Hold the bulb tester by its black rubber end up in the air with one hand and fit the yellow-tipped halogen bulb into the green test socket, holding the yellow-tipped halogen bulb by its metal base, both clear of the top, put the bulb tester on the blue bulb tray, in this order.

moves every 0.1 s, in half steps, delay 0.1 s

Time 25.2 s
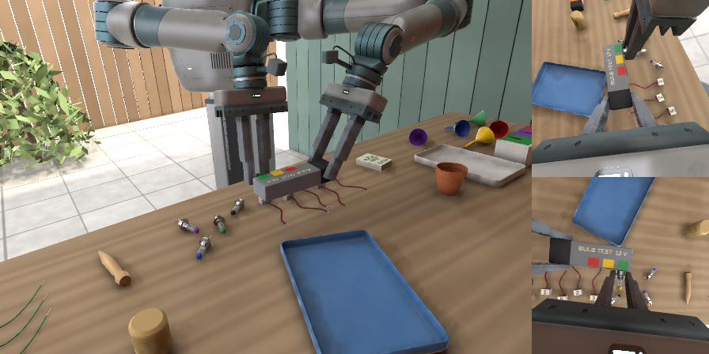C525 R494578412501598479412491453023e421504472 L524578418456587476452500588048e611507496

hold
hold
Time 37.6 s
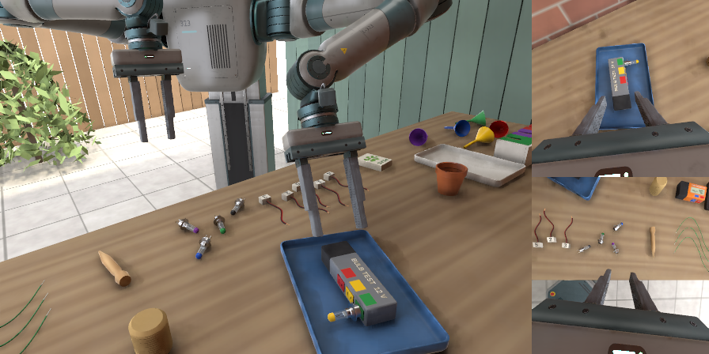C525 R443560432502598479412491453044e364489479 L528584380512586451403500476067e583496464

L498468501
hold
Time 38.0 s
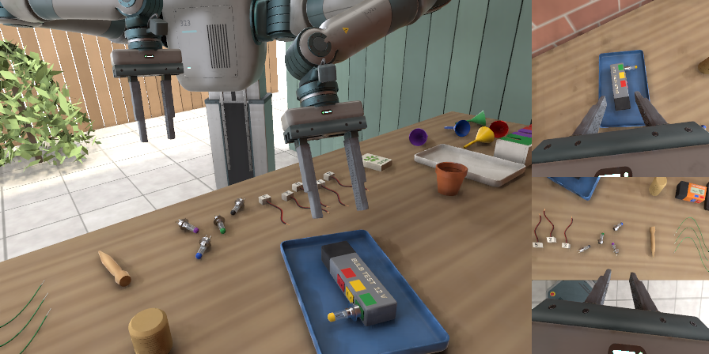C525 R443560432502598479412491453044e364489479 L528579380512587451403500476067e583495464

hold
hold
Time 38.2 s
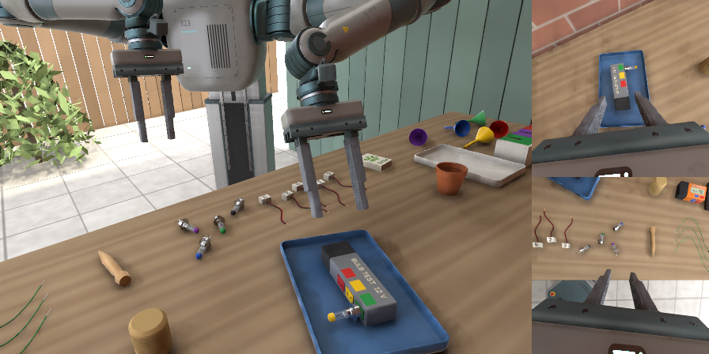C525 R443560432502598479412491453044e364489479 L528579380512587451403500476067e583495464

hold
hold
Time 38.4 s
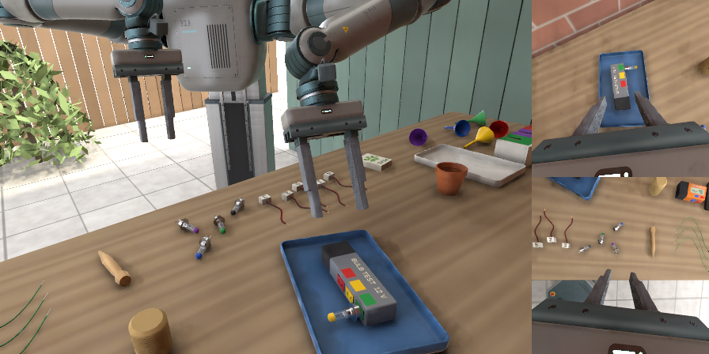C525 R443560432502598479412491453044e364489479 L528579380512586451403500476067e583495464

hold
hold
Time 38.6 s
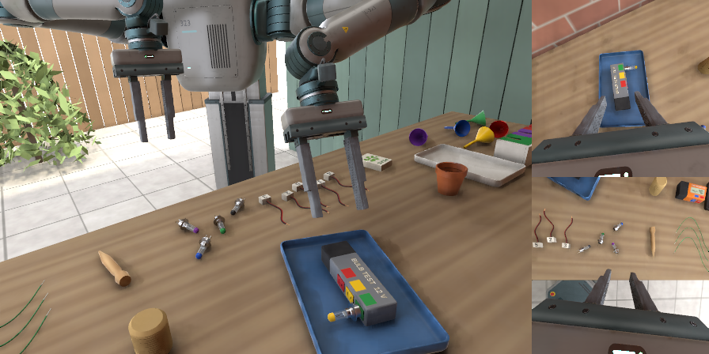C525 R443560432502598479412491453044e364489479 L528579380512586451403500476067e583495464

hold
hold
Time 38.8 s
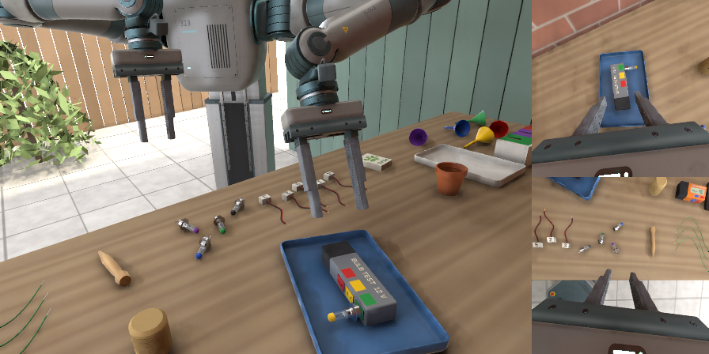C525 R443560432502598479412491453044e364489479 L528579380512586451403500476067e583495464

done
